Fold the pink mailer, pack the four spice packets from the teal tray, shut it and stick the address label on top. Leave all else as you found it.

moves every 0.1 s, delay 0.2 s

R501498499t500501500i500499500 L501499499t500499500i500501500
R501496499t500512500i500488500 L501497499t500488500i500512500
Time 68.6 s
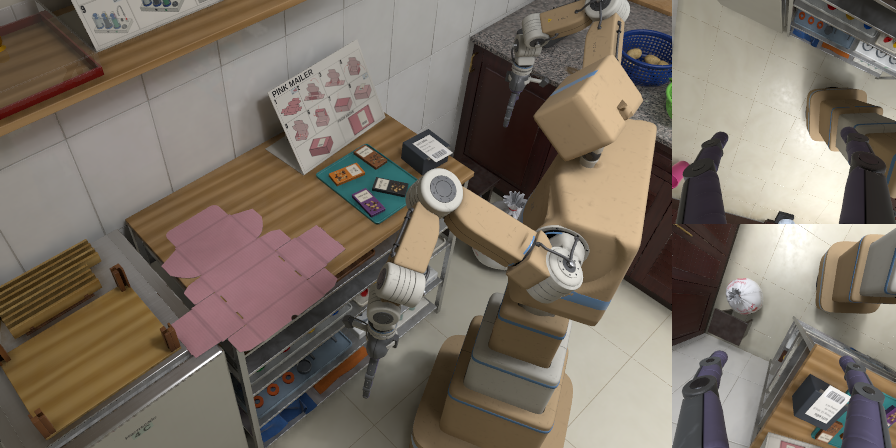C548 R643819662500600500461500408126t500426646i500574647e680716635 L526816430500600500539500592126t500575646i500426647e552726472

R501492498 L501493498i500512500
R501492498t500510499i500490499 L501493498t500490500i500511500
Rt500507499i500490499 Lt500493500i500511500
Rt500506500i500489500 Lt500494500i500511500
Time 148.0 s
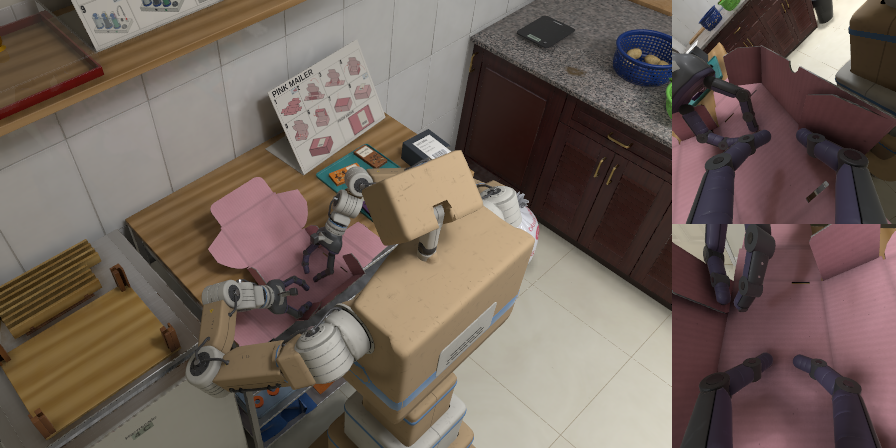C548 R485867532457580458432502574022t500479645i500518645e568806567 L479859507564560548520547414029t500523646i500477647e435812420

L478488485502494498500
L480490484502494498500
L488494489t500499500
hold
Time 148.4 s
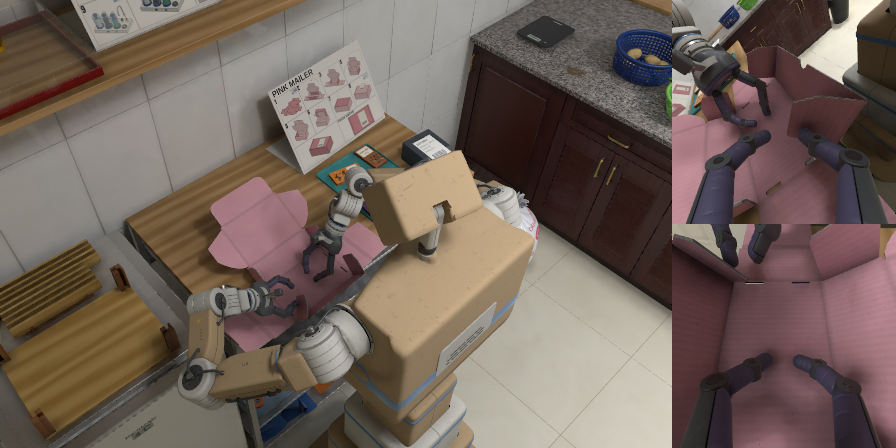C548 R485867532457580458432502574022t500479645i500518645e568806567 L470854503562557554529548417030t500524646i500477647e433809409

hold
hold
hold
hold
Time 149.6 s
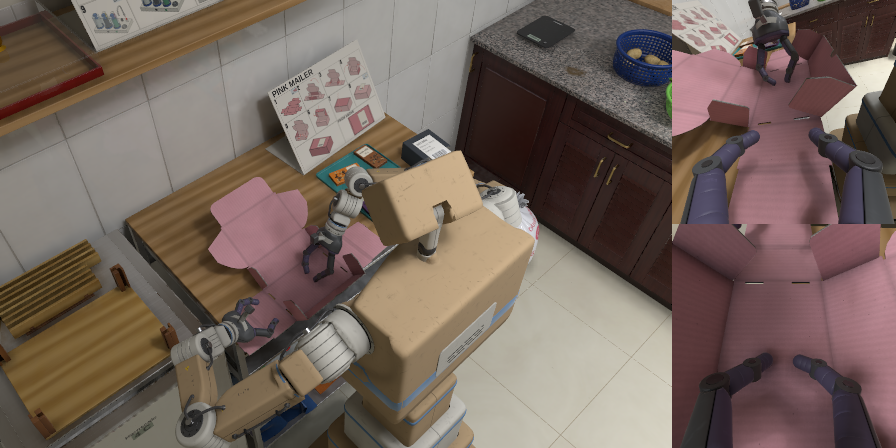C548 R485867532457580458432502574022t500479645i500518645e568806567 L454856487545547576580518442057t500537646i500464647e439807382

L513510462509474485500e523483457
L521513459515474489500
L526518458518474493500
L524525462518476496500
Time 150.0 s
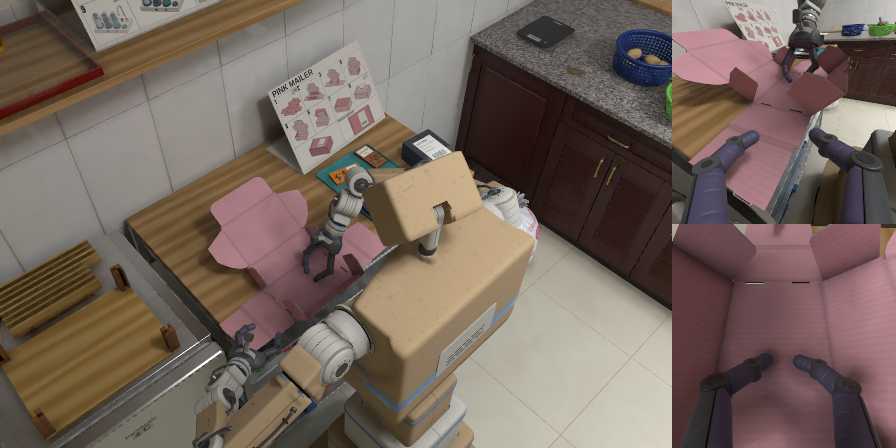C548 R485867532457580458432502574022t500479645i500518645e568806567 L458860473523530593597502476057t500537646i500463647e449801364

L514534479512484498500
L504538497506493500500
L494526511
L489510516
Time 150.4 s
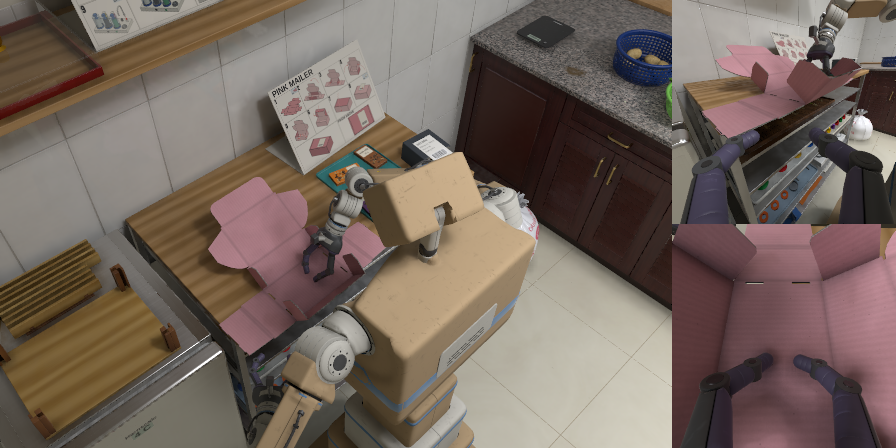C548 R485867532457580458432502574022t500479645i500518645e568806567 L463872463501512599600500499057t500537646i500463647e466815360

L487501518
L487500517
L492499511
hold
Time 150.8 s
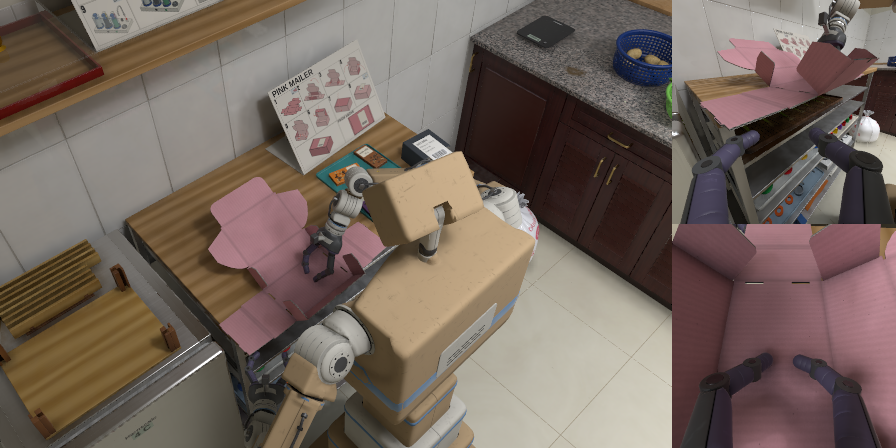C548 R485867532457580458432502574022t500479645i500518645e568806567 L458875470501512599600501499057t500537646i500463647e465820365

hold
hold
L502481501497499500500
L502464502494500501500
L502463503493505508500
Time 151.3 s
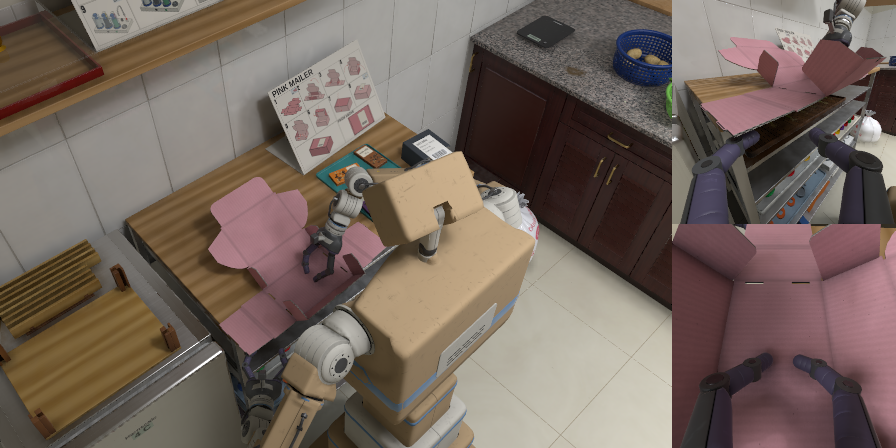C548 R485867532457580458432502574022t500479645i500518645e568806567 L457873471500514599600501500057t500537646i500463647e464819364

L501472504493510515500
L499478505495513521500
L499481506497515523500
L499483508499517524500
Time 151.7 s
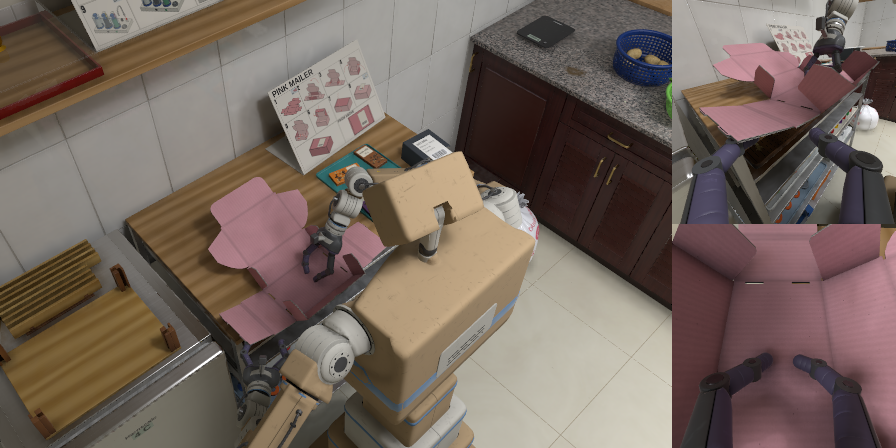C548 R485867532457580458432502574022t500479645i500518645e568806567 L457862473506523597599514491057t500537646i500463647e454806362

L500484509500517523500
L500484510500518524500
L500486510500517523500
L500486512501518523500
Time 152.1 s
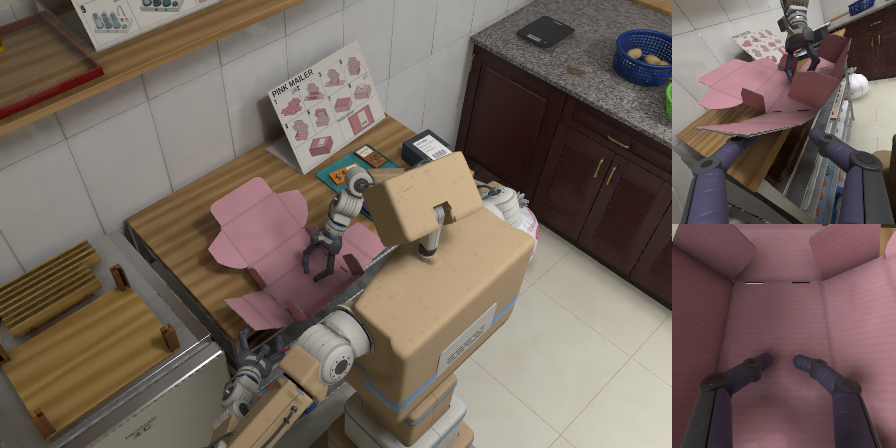C548 R485867532457580458432502574022t500479645i500518645e568806567 L457855476521530593580549466057t500537646i500464647e447799365

L500487514503518522500
L500487515503519522500i500499500
L501488516503519522500
L501489517504519522500
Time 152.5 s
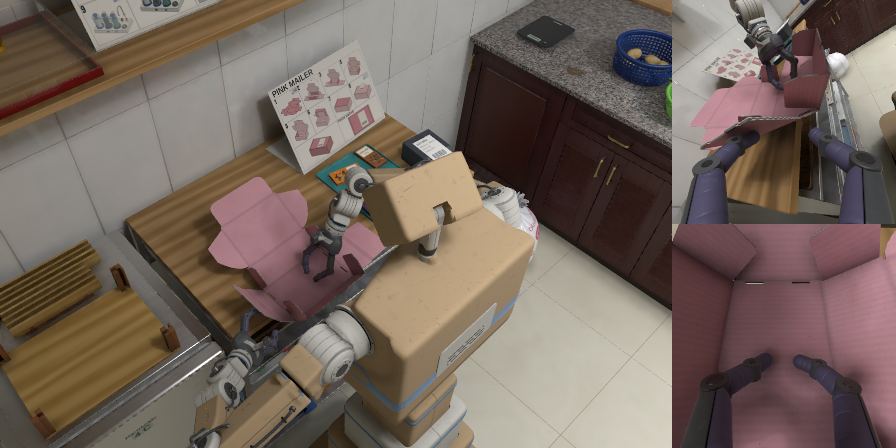C548 R485867532457580458432502574022t500479645i500518645e568806567 L457850481532536588553570452056t500537646i500464647e443799370

L502490519505519521500
L502491520506519520500i500498500
L503492522506519520500
L503493522506520520500
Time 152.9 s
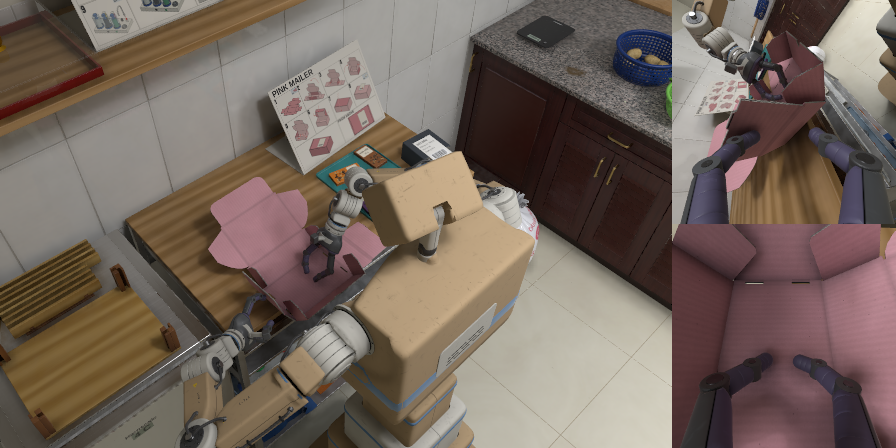C548 R485867532457580458432502574022t500479645i500518645e568806567 L457846489544542579510585449056t500537646i500464647e439804380

L505494524506519519500i500498500
L513495528506515515500
L520497529504510510500
L516498519501505505500
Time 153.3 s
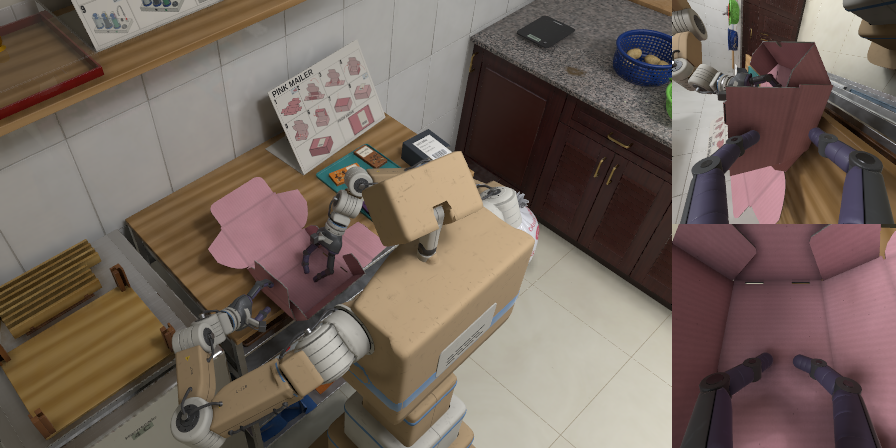C548 R485867532457580458432502574022t500479645i500518644e568806567 L459844499552548571476588459057t500537646i500464646e434807395

L505497505499502503500
L489488492495502504500
L477477483491504507500
L471471479489504509500
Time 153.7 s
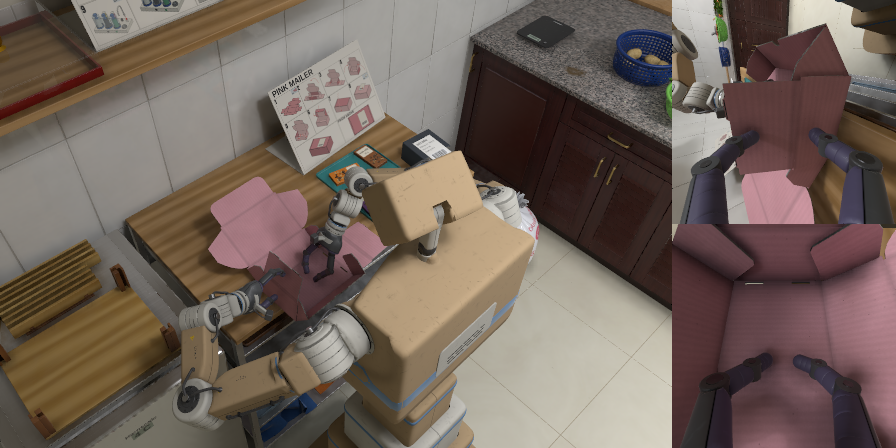C548 R485867532457580458432502574022t500479645i500518645e568806567 L463844503553551568468586460057t500537646i500463646e432806401

L471470478489504509500e486462507
L474466478490503508500e488458503
L478466480492501507500e491459499
L487477487495500504500i500501500e495473499
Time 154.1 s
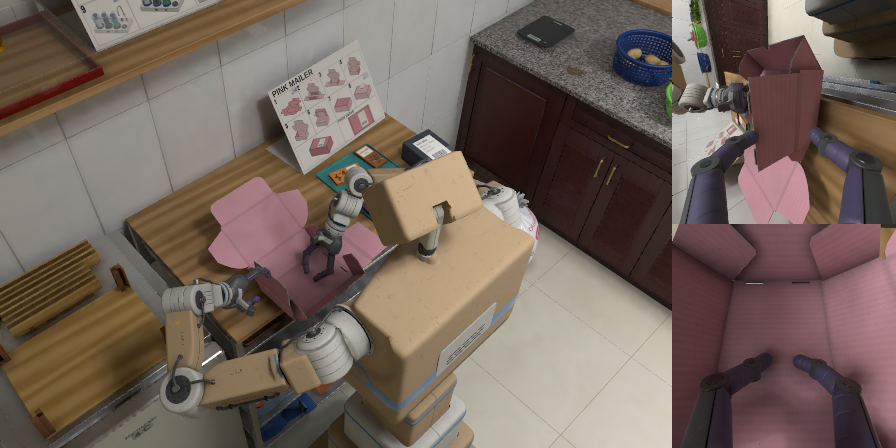C548 R485867532457580458432502574022t500479645i500518645e568806567 L451833495549566557456575451058t500537646i500463646e427791402

L496490495
hold
hold
R505490497501499500500t500497501i500505502 L513485511497500503500e496485517
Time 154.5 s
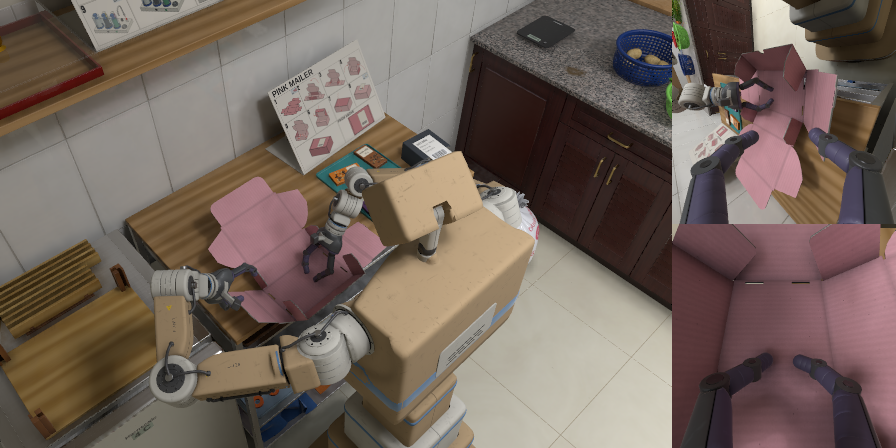C548 R485867532457580458432502574022t500479645i500518645e568806567 L446826490546572552452570446057t500537646i500463646e426784402

R507474496501498501500t500495501i500508502 L526472523493500506500e495470535
R509459500500498503500t500493501i500509501 L536474533491500508500e497462549
R514457505499498504500t500493500i500508500 L539487536491500508500e503463554
R518459511496498505500i500505500 L539500536492500508500e509467555
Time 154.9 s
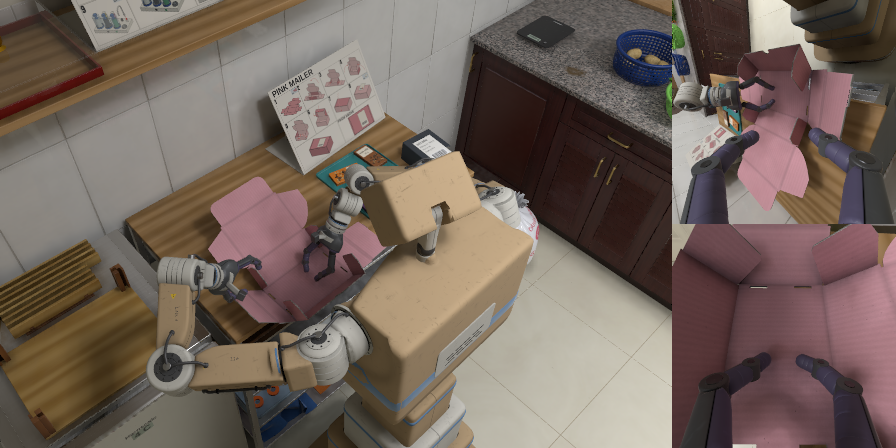C548 R486860531457580458431501573032t500475646i500524646e570802570 L452819497542577548449564442057t500537646i500463646e424774414

R522462518494499506500 L538509535492500508500
R528472525492499508500 L534519531494500506500
R532481529490499510500 L531527529496500504500
R535492532489500511500 L528535525497500503500
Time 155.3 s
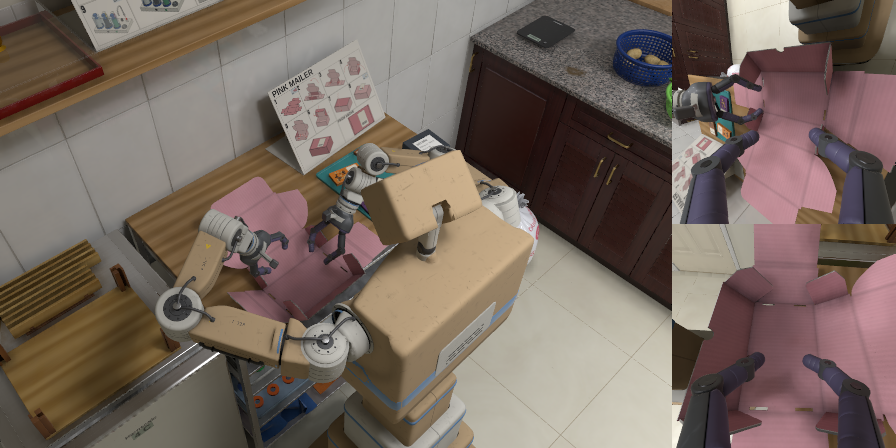C548 R495843539450572452430500572044t500469646i500530646e583798576 L469822513532587537442549435057t500537646i500463646e429765437

R536501533489500511500 L525540522498500502500
R534512532488499512500 L522541519499500502500
R529517528489500511500 L519541517
R519513517493500507500 L516541514500500501500
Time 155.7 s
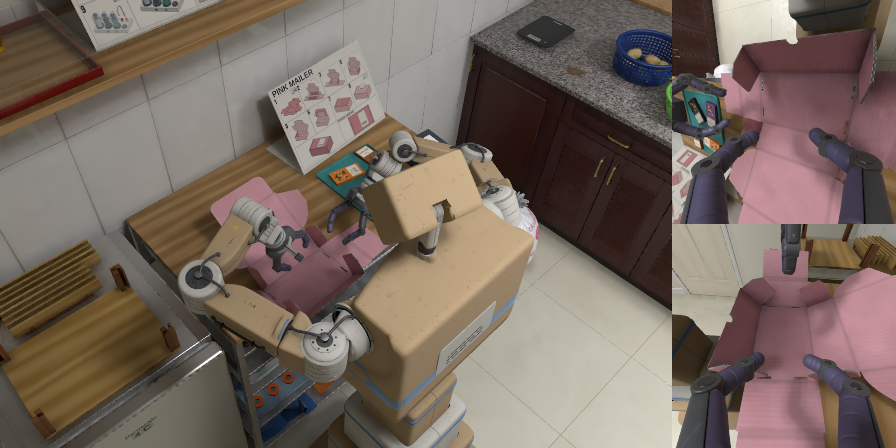C548 R508842551442558443430500571044t500469646i500530646e603801576 L478836522530590533440544433057t500537646i500463646e436772452

R507504504498500503500 L512538510
R500499498 L509538506
L506536504
L504525502
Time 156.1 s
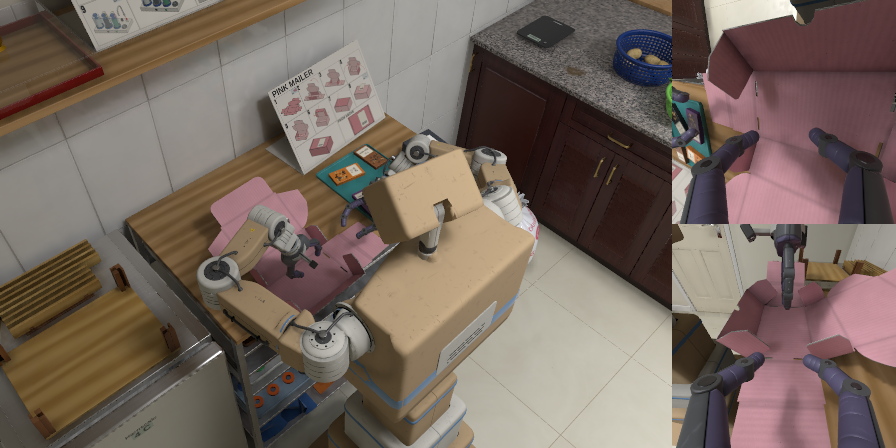C548 R514846557437547438430499571044t500469646i500530646e608803575 L484853528529590532440543433057t500537646i500463646e442783458

L501513500
L500507498
L500507498500500500500
hold
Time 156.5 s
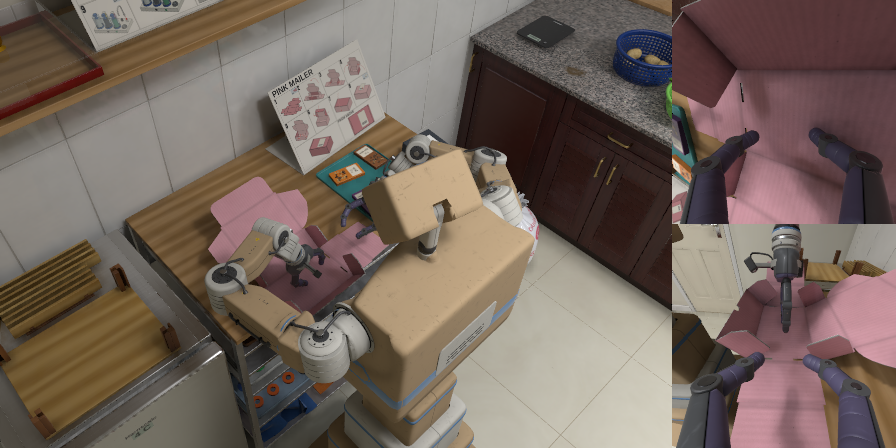C548 R514846557437547438430499571044t500469646i500530646e608803575 L486863530529590532440543433056t500536646i500463646e443787459

Lt500504501
Lt500505502
Lt500506502
Ri500501500 Lt500507502
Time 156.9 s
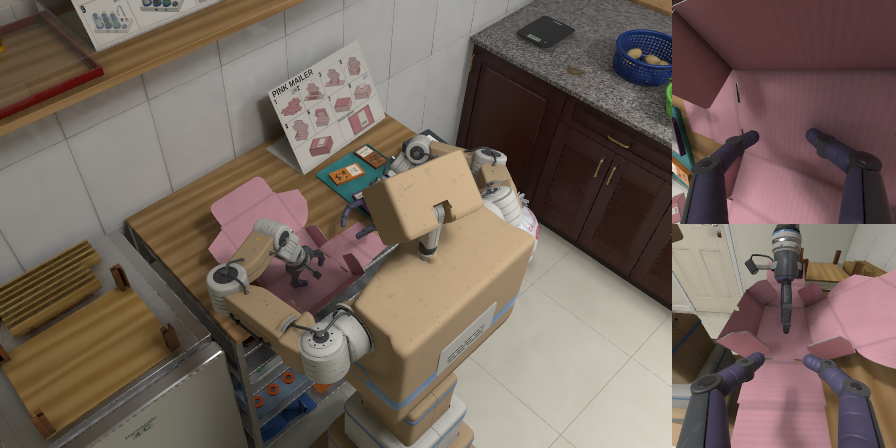C548 R514846557437547438430499571044t500469646i500530646e608803575 L485863529528591531439542432053t500533645i500463646e444787460

Rt500489502i500511502 L501505499501500499500t500508502
Rt500463500i500536500 L501505499
Rt500444490i500558490 Lt500509502
Rt500445480i500557481
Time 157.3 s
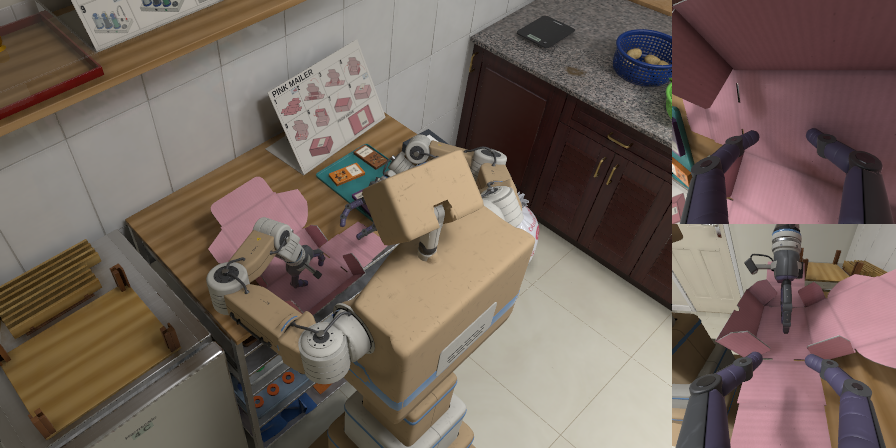C548 R514846557437547438430499571071t500455648i500543649e608803575 L485863529527591531439541432054t500534645i500463646e444787460

Ri500539481 L501505499t500510502
Rt500484489 Lt500510503
Rt500492493 Lt500511503
Rt500496495i500503498
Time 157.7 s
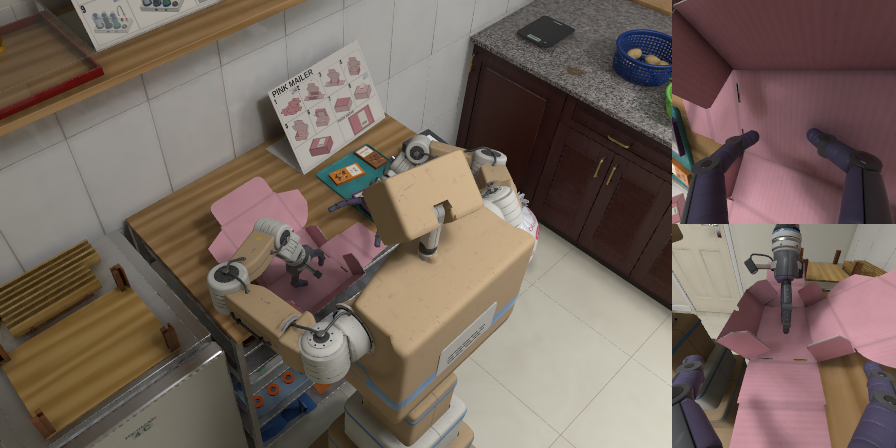C548 R514846557437547438430499571126t500403632i500599631e608803575 L486863530527591531439541432055t500535645i500463646e444787460

Rt500499498 Lt500511502
R500501499
R500511500498500501500 Lt500512501
R499522500497500502500
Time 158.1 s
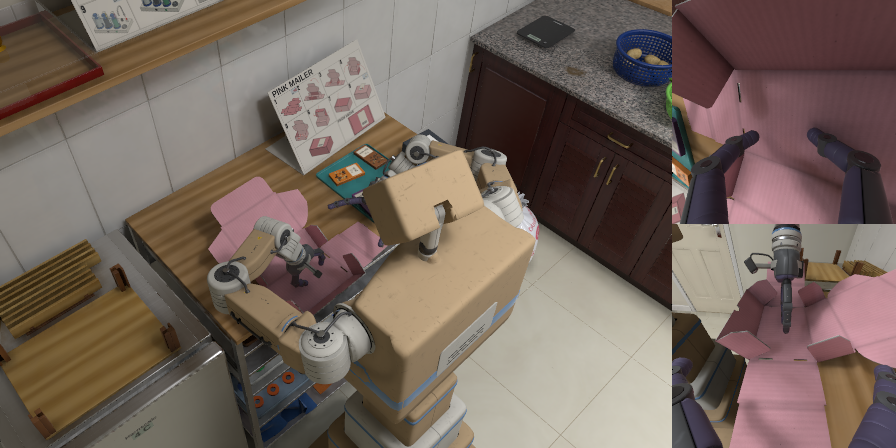C548 R514846557437547438430499571126t500399626i500603628e607803575 L486863530527591531439541432055t500535646i500463646e444787460

R498527500497500503500
R496528498498500503500 Lt500512501
R493527495498500503500
R490526492498500502500 Lt500512501
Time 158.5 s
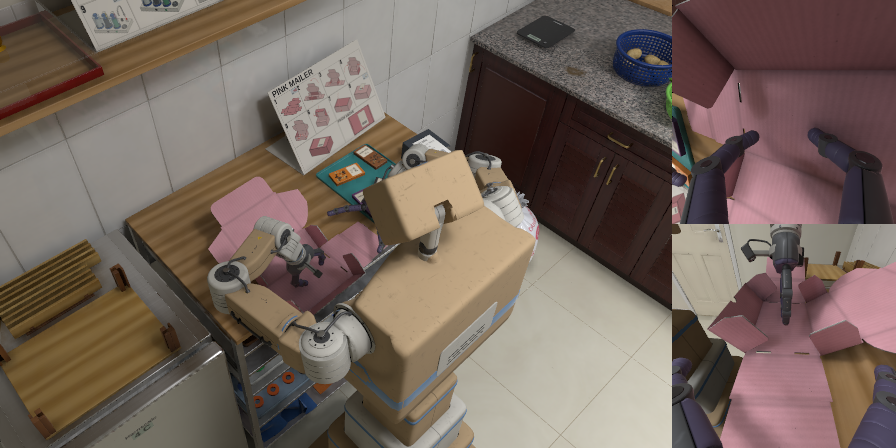C548 R513857557435542436430500571126t500398626i500603628e603807574 L486863530527591531439541432056t500536646i500463646e444787460

R488525489498500502500
R486523488 Lt500513501
R486514487500501501500 Lt500513502
R485506485500501500500
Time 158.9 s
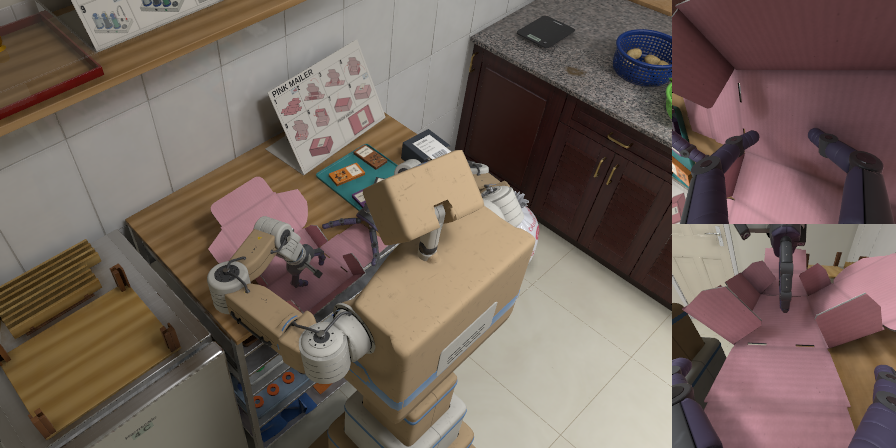C548 R508867554434538435429500571126t500398626i500603628e595813571 L486863530527591531439541432056t500536646i500463646e444787460

R486501485
R486500486
R486499486
R487499486 Lt500512501
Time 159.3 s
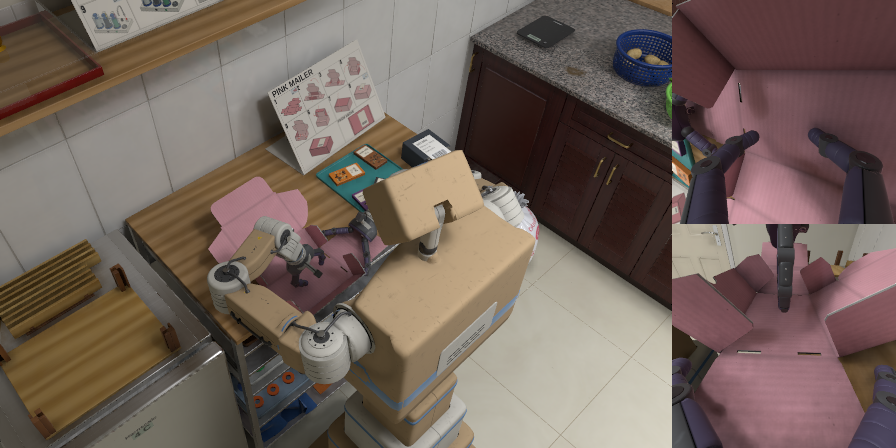C548 R502870547434537435430500571126t500398626i500603628e592816568 L486863530527591531439541432056t500536646i500463646e444787460

R491496489
R495493494
R498491496
R498489496
